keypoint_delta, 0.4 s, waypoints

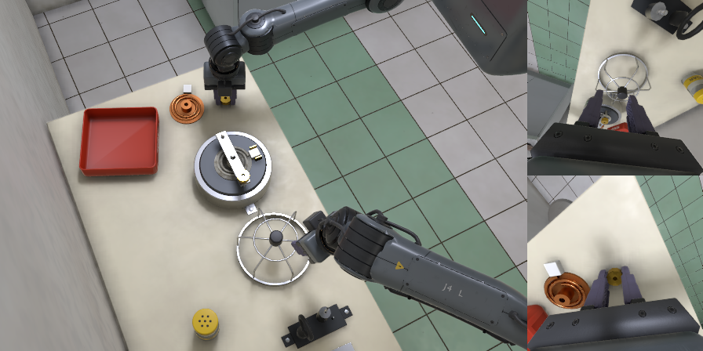R -49 1203 761, 0 100 0, 100 0 4, 25. L 128 1052 348, -22 94 26, -76 0 -65, 43. Base. Camera 1219, 3 91 42, 100 -4 0

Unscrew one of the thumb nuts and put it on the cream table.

R501500500487500499514500500 L500500500500500500500500500 B500500500
